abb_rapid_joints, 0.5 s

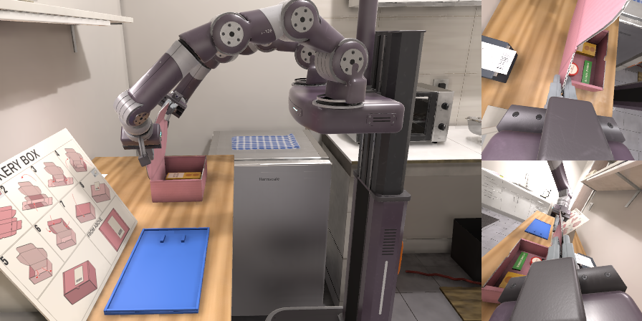R joints 15 71 20 49 -100 -100 3, 556 -101 1143, 2 100 3, 81 -3 58, 8. L joints 13 53 34 44 -130 -67 53, 574 149 1064, 6 -70 -71, -100 -8 -1, 9. Torso joints 888. Base. Camera 329 1149 1378, -1 -95 -32, -100 2 -1
T_ROB_R: MoveAbsJ [15.4,71.1,20.4,48.8,-100.0,-100.2,3.2], vmax, fine, tool0;
T_ROB_R: g_MoveTo 8.2;
T_ROB_L: MoveAbsJ [13.2,53.4,34.2,44.4,-130.2,-66.5,52.6], vmax, fine, tool0;
T_ROB_L: g_MoveTo 8.7;
Set_torso [888.5];
Set_base [0.0,0.0,0.0];

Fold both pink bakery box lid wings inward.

T_ROB_R: MoveAbsJ [15.7,71.6,25.7,44.2,-100.4,-101.3,-33.4], vmax, fine, tool0;
T_ROB_R: g_MoveTo 9.0;
T_ROB_L: MoveAbsJ [13.2,53.7,34.0,44.2,-130.3,-66.7,52.9], vmax, fine, tool0;
T_ROB_L: g_MoveTo 9.3;
Set_base [0.2,0.1,0.0];
